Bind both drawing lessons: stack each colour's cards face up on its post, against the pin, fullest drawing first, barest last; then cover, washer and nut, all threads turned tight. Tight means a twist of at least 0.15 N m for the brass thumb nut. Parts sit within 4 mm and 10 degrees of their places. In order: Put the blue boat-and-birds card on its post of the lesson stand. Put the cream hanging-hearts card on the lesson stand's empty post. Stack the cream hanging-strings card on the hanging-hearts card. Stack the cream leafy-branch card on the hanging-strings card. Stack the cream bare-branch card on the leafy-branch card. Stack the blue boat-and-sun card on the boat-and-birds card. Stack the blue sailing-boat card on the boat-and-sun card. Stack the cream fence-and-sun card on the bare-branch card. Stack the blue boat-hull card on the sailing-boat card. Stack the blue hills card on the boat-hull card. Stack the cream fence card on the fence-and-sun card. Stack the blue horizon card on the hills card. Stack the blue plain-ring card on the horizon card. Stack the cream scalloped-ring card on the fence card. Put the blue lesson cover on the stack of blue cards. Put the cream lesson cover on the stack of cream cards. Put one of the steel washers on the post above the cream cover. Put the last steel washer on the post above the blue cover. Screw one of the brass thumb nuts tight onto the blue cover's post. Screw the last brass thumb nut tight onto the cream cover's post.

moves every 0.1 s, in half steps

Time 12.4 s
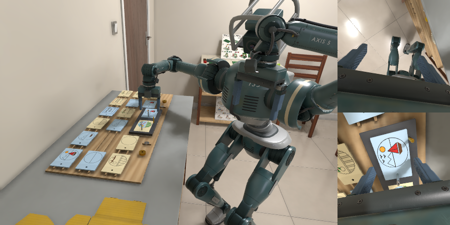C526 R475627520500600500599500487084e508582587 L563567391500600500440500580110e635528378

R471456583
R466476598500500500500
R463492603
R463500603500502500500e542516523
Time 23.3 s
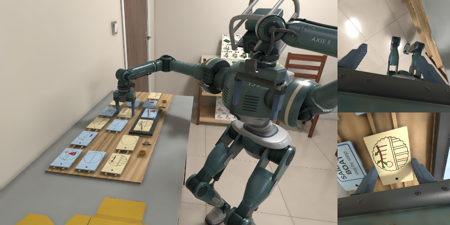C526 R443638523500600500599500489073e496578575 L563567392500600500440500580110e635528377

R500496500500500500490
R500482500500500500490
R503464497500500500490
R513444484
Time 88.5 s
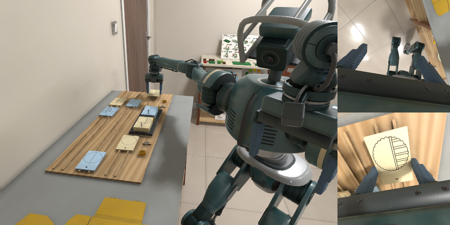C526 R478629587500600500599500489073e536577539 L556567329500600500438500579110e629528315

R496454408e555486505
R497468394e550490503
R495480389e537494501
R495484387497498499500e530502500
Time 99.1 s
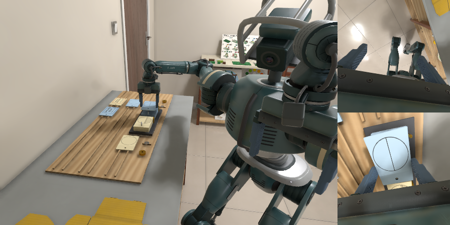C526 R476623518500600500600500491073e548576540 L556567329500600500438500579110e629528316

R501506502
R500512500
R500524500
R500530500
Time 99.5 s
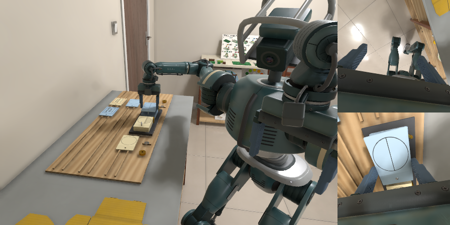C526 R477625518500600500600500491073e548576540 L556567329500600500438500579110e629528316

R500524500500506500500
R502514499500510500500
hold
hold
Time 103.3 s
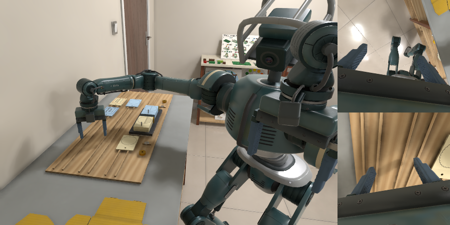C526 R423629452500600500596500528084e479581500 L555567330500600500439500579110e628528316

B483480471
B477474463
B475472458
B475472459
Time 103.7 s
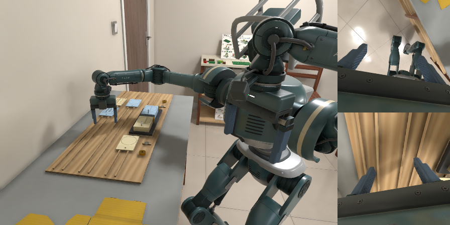C526 R428629486500600500599500517084e488581525 L545567350500600500449500586110e617528327

B479476465
B484482474
B492491485
B497496493
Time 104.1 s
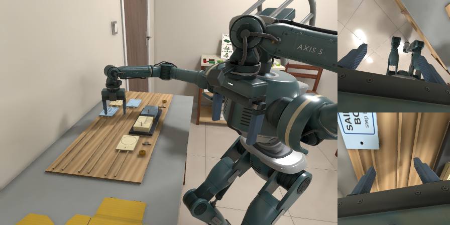C526 R433629506500600499600500510084e497581544 L541566363500600500455500589110e610528336

B496493491
B492485481
B487477471
R500502504 B483472464
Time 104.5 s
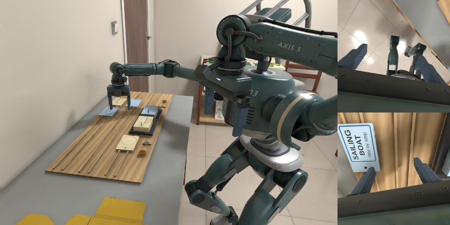C526 R437629524500600500600500504084e502581555 L535567374500600500460500592110e604528342

B482470462
B482471463
B485474468
B489481475
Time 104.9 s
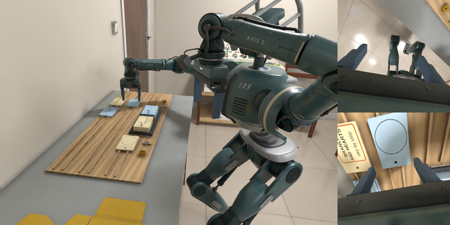C526 R447629554500600500600500493084e515581579 L529566395500600500470500595110e593528356

B494489485
hold
hold
hold
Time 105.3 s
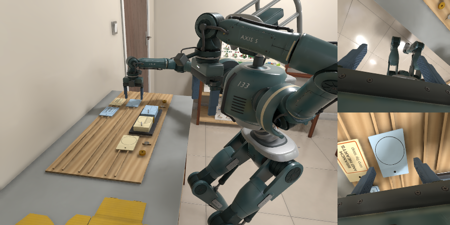C526 R449629558500600500600500491084e519581584 L528567398500600500472500596110e591528359

hold
hold
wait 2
R497510499
R496522500500502500500
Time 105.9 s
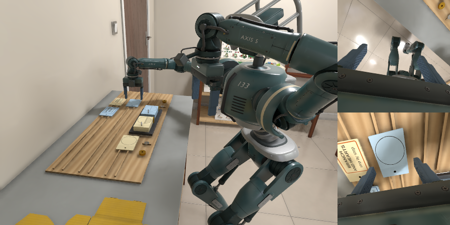C526 R449630558500600500600500491084e519581584 L528567398500600500472500596110e591528359

R496532500
R496534500
R497528499
R499520498
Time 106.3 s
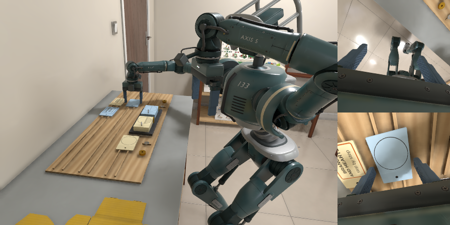C526 R448636558500600500600500491084e518583584 L528567398500600500472500596110e591528359

hold
R500502500
hold
hold
R500500500500500500460
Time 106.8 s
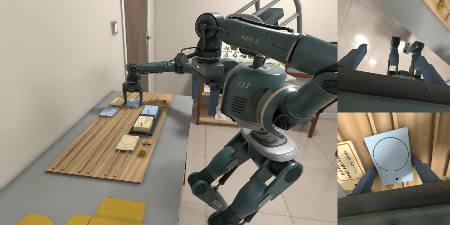C526 R448638558500600500600500491083e518584584 L528567398500600500472500596110e591528359

R500500500500500500460
R500500500500500500460
R500500500500500500490
R500490500500500500490
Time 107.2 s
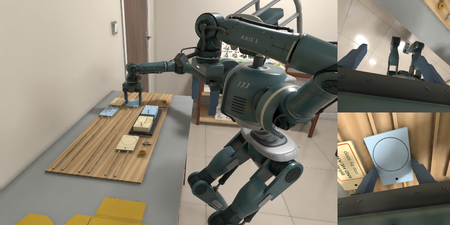C526 R448637558500600500600500491073e518584584 L528567398500600500472500596110e591528359

R500474500500500500490
R507454489
R520442473
R536442453
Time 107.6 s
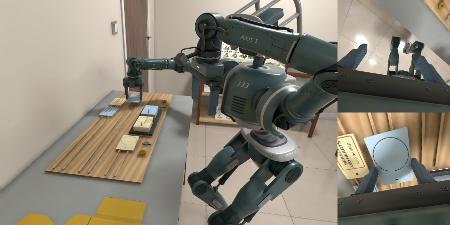C526 R451627554500600500600500490073e518582584 L528567398500600500472500596110e591528359

R549458435
R555474424
R558484421
R560490418
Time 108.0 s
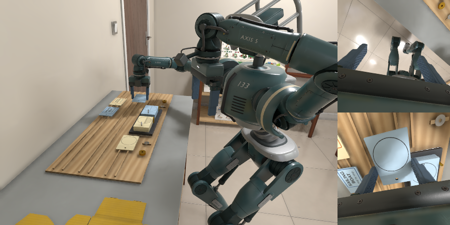C526 R461622540499600500600501490073e519580585 L528567398500600500472500596110e591528359

R560496418499498498500
R556500422
R551502430e484496487
R541506444
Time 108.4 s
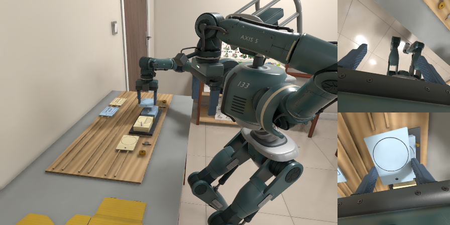C526 R474622522500600500600500491073e516580582 L528567398500600500472500596110e591528359

R527510464500500500500
R514510480
R505506492
hold
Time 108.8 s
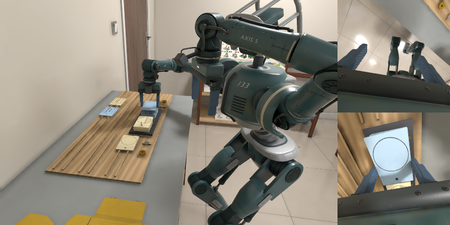C526 R477623518500600500600500491073e515581581 L528567398500600500472500596110e591528359

hold
hold
R496500501
R494502502
R496506501
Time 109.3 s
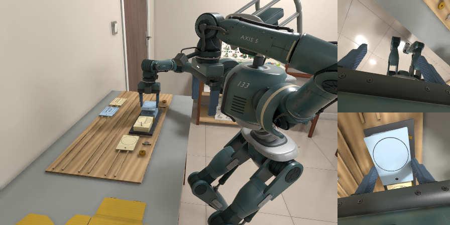C526 R476624518500600500600500491073e515581581 L528567398500600500472500596110e591528359

R498512501
R500522500
R500532500
R500524500500504500500
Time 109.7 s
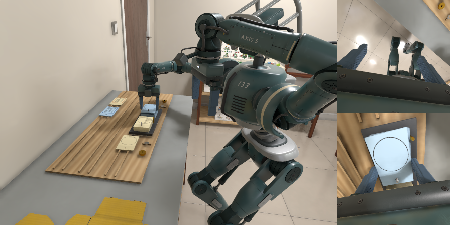C526 R476628518500600499600500491073e515582581 L528567398500600500472500596110e591528359

R503514501500510500500
hold
hold
hold
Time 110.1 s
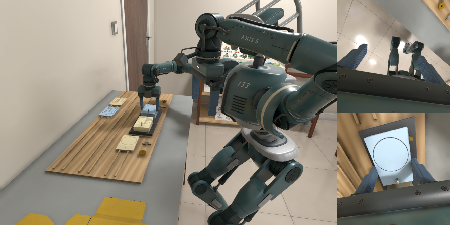C526 R476629518500600500599500488073e515583581 L528567398500600500472500596110e591528359

R500504500500502500511
hold
hold
hold
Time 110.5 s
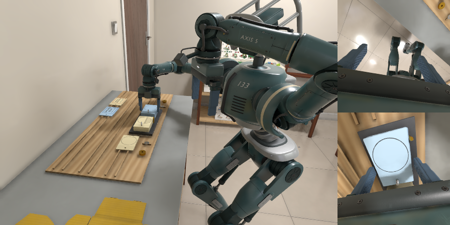C526 R476629518500600500599500487084e515583581 L528567398500600500472500596110e591528359

R498490501
R497474503
R480466516
R451474535
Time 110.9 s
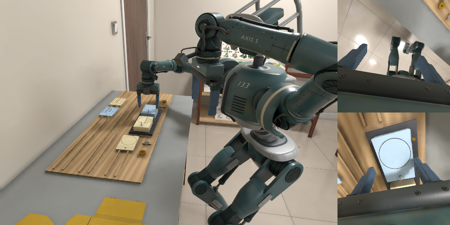C526 R473624520500600500599500487084e515582581 L528567398500600500472500596110e591528359

R427486550
R416494556
R413498560
R416500561
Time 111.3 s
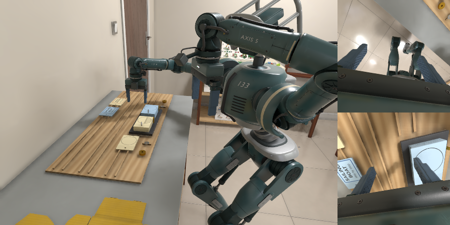C526 R455623533501600500599500487084e513581579 L528567398500600500472500596110e591528359

R416502561
R414504561
R413506560501500502500
R413506560
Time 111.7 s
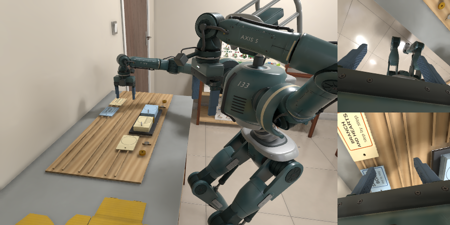C526 R440624545501600500599499487084e508581573 L528567398500600500472500596110e591528359

R420510555
R428514548501502502500
R442518538
R462522525
